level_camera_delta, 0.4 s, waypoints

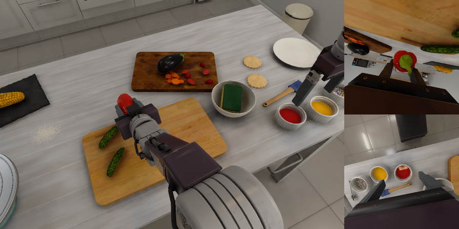R 401 484 410, 0 100 0, -91 0 -40, 110. L -152 545 420, -44 44 78, -87 0 -49, 46. Camera 643, -1 82 58, 100 2 0

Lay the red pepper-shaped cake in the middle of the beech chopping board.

R500500500500500500500 L565499426498504499498
